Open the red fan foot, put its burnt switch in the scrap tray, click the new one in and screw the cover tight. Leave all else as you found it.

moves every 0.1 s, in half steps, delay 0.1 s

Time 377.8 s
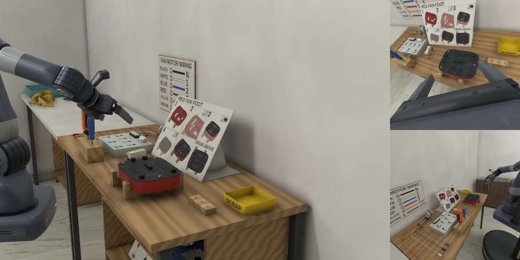C515 R438587590542563565585497448110e339520579

hold
B505499504
B517497513
B532495525
R506502499 B545493535
B551492540
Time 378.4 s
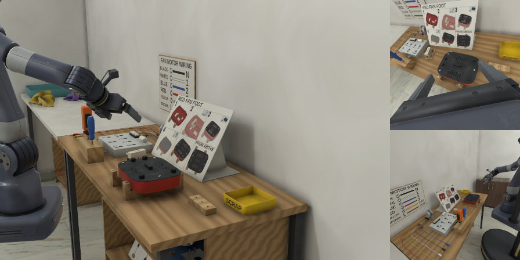C515 R447587595539563568588497452110e346520579

B551492540
B545493536
B535494528
B520497516
hold
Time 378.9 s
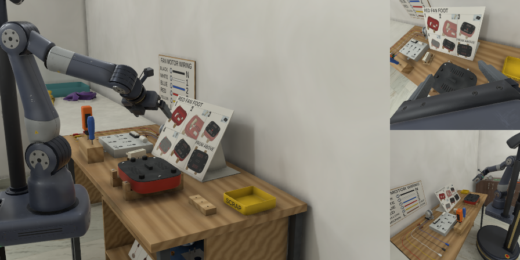C515 R468587608529563572593497464110e372520579

hold
hold
hold
hold
R500500500
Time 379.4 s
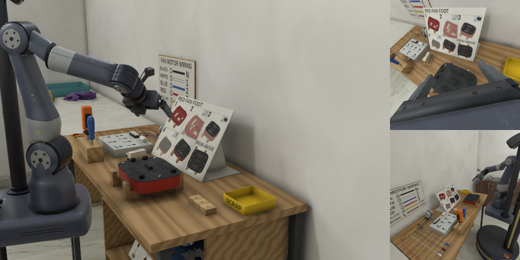C515 R467587609529563572593497464110e372520579

R501500504498496499500
R500498511496490499500
R502498518494486500500
R502500524492482499500
R501500532490478498500
R501500539490474498500
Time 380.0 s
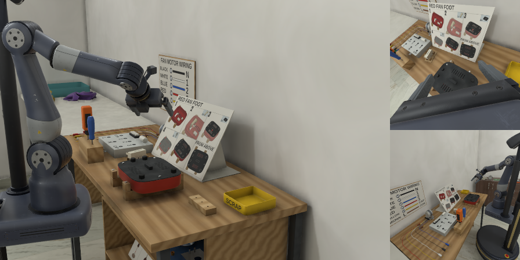C515 R468587613521567572597495476110e376520578

R502498546489470496500
R502500552487466495500
R498500557485464494500
R496502563483460494500
R494502570482458491500
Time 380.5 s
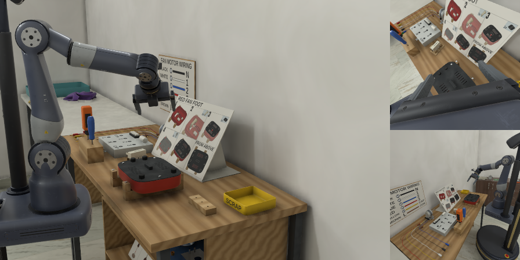C515 R468587626504574567599490505110e385519577

R491504576482456491500
R488504581483454489500
R482506589481452487500
R476506594482452485500
R468506599480450484500
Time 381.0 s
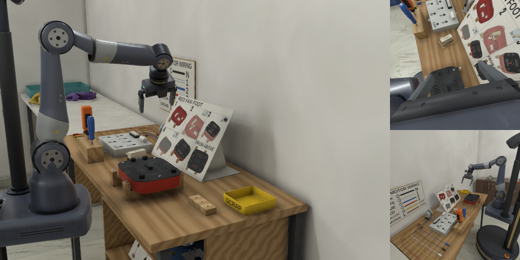C515 R465589650485587547584486552110e401521585

R462506603483450483500
R455508605483452481500
R444508605483452481500
R436508606486452480500
R427508605489454479500
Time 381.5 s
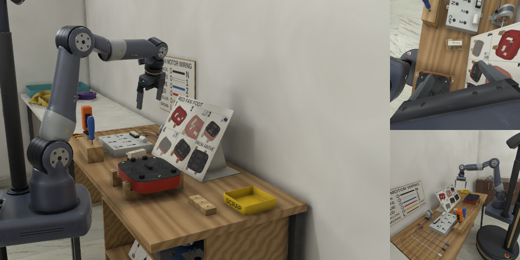C515 R453591680484596522548488587110e408526604

R420506601489456479500
R412506595490458479500
R406506589493460478500
R400506582493462478500
R399506574495466479500
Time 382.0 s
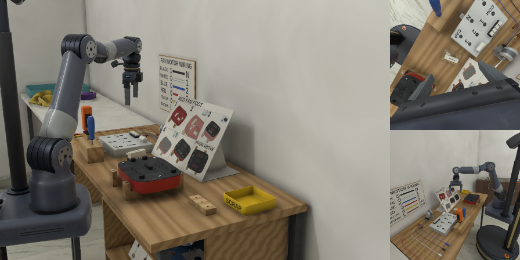C515 R430593707499600508507492599110e401534624

R399506565499468480500
R401504555498470482500
R402502547499472485500
R408502541501476485500
R416502531501478485500
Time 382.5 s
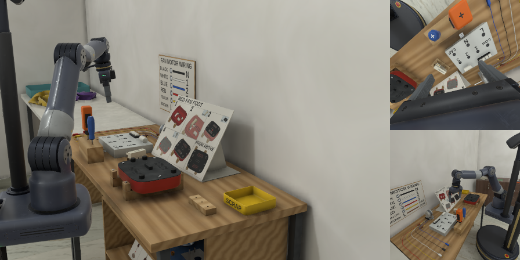C515 R403595724514599507477497597110e388541636

R423502525500480487500
R436502517502484490500
R448500513501488492500
R461500509499492496500
R473500505501494498500
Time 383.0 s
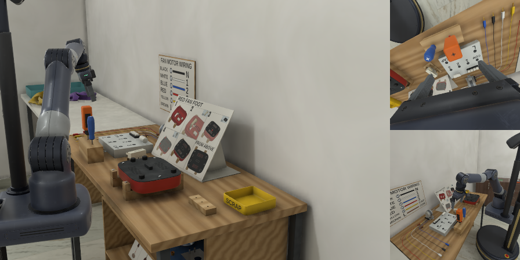C515 R385596731523597509462500592110e379546641

R487500500
hold
hold
hold
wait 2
R501498496
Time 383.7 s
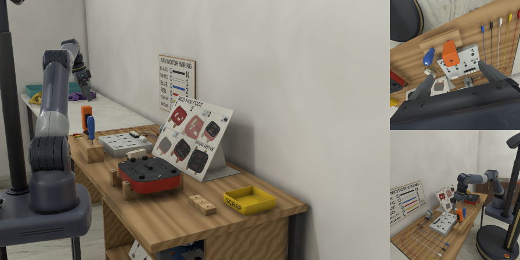C515 R382596731523597510460500592110e378546641

hold
hold
hold
R500522494501500498460
R500546489501498498460
R502566490501498498460
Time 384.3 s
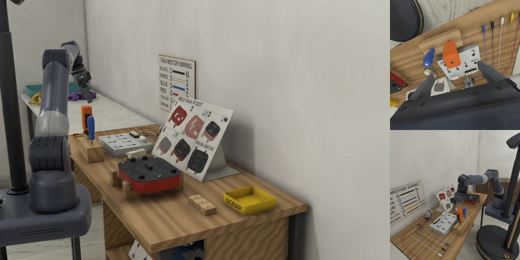C515 R382601730524596510460500591098e378544639

R503576492500498500467
R501576496
R501566498502500501500
R501552498
R499536497500500500460
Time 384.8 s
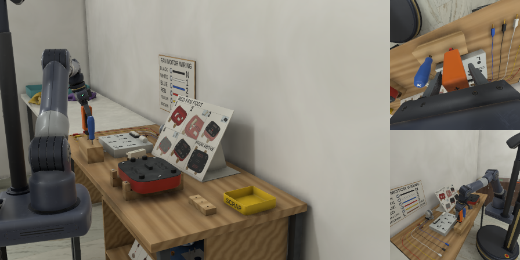C515 R382620729524596511459500591065e378545640

R501520498500500500460
R501506498500500500460
R501500498500500500460
R501498498500500500490
R501498498500500500490
R501498498500500500490
hold
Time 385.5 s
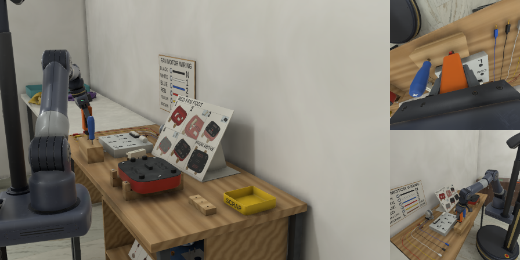C515 R382622729524596511459500591042e378545641

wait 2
R501492498
R501484498
R501470498
R501460496
R501452496
R501446498
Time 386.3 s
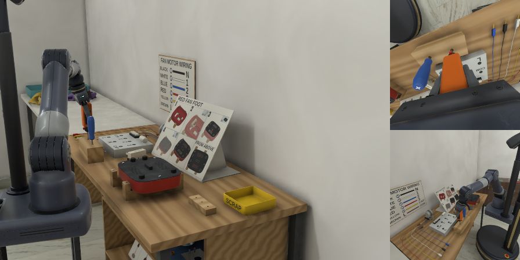C515 R382616729524596511459500591042e378544639

R499444497
R501446496500498500500
R512440496500494500500
R526438493500488500500
R550446474501482498500
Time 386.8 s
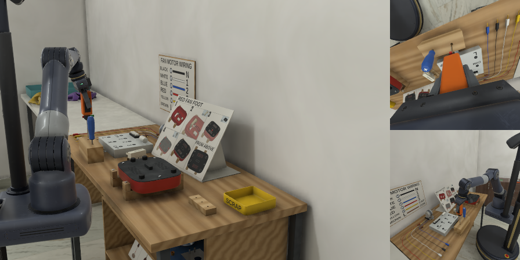C515 R384601729524596511456500590042e380542637

R572456454501476498500
R583472437500474500500
R580490427500474500500
R574496421500472500500
R570496415500470500500
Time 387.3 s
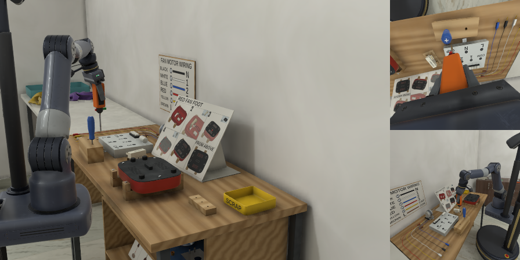C515 R401594716521596517438500579042e387531621

R563498410499470497500
R557498408499468497500
R552498404500466500500
R551498402500466500500
R549498401498466499500
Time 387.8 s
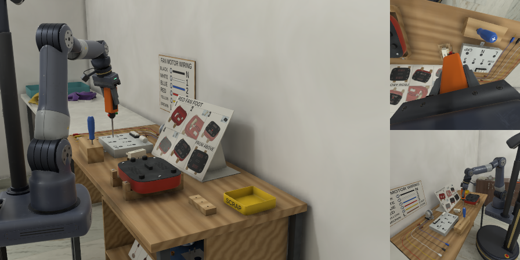C515 R419594689514596523416500554042e391520592

R549498401499464497500
R547498402499464497500
R547498402498464499500
R549498401498464499500
R551498402498464499500
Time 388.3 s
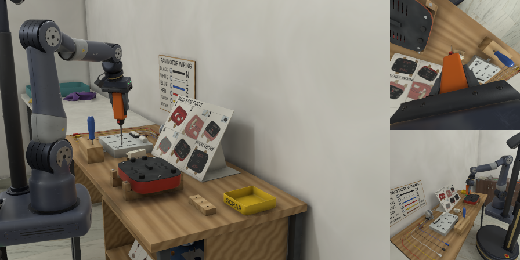C515 R432595662506596527403500522042e385519574

R550498403499466497500
R554498405499466497500
R557498404498466499500
R558498404498468499500
R560500405498470499500
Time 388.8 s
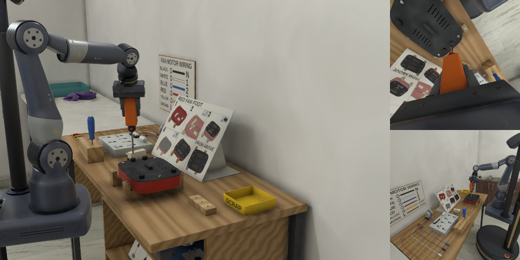C515 R446595635497596528401500490042e379520572

R560500407498470499500
R562500408498472499500
R563498408498474499500
R559498415496476499500
R550500427496480499500
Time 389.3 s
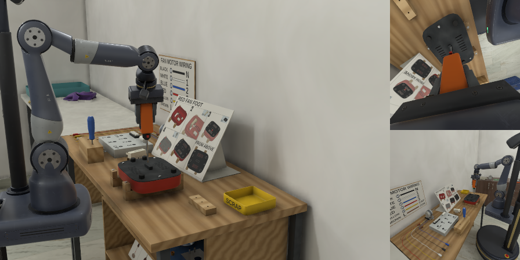C515 R462595610491596526407501464042e388519577

R540500444498484499500
R529498462500488500500
R516498480
R505498493
hold
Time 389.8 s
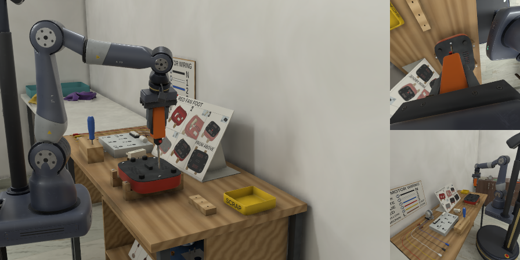C515 R470595599488596525411501454042e394519578

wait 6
R498498499
hold
hold
hold
R495506513
R494514523
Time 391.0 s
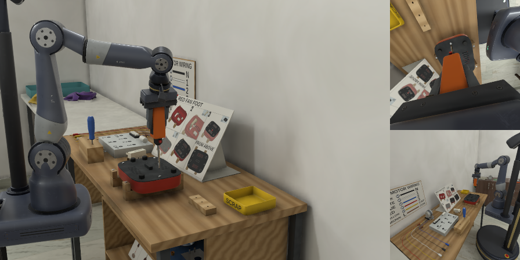C515 R469596601488596525411501454042e394519578

R494510517
hold
R499496497500500500500
R501496498
hold
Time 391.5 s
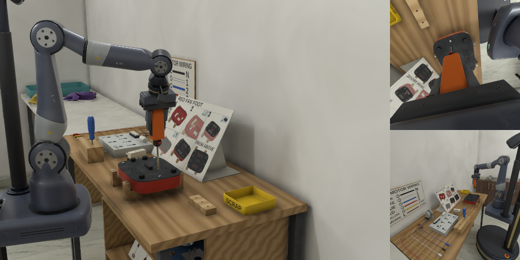C515 R469597603488596524411501454042e394519578

hold
hold
R507512492499498502500
R513526488499496504500
R510528491
R503522497
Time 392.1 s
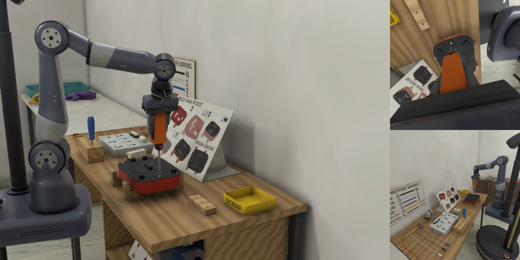C515 R470602601486596524412499453042e398520578

R498516499
R500518500
R500520500
R500524500
hold
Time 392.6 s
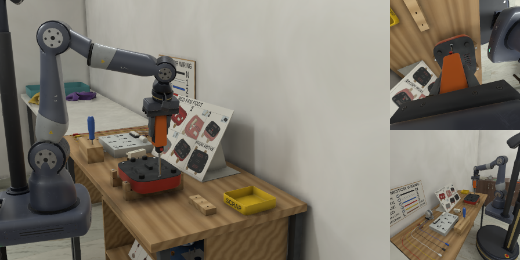C515 R470602601486596524412499453042e399520578

hold
R499520502
R499516502
hold
hold
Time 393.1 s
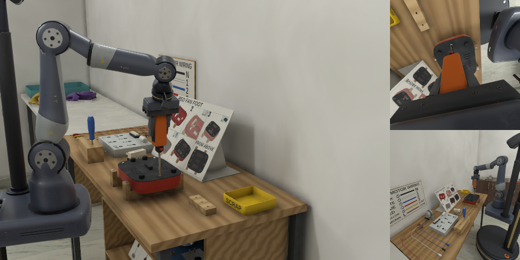C515 R470602601486596524412499453042e398520578

hold
hold
R500516500
R500516500
hold
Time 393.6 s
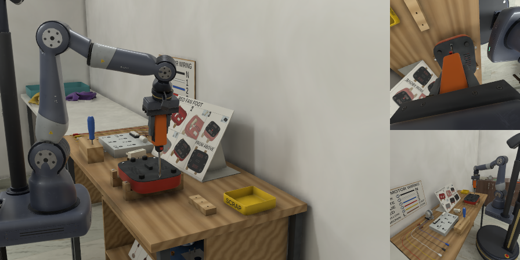C515 R470602601486596524412499453042e398520578

R499516502
hold
hold
hold
hold
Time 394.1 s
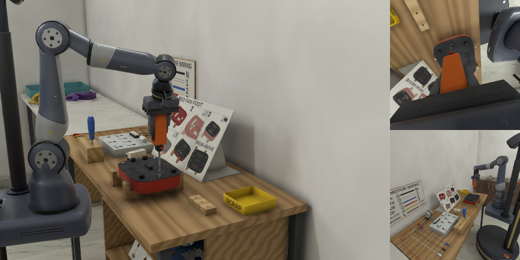C515 R470601601486596523412499453042e398520578

R500518500
R500516500
R500516500
hold
hold
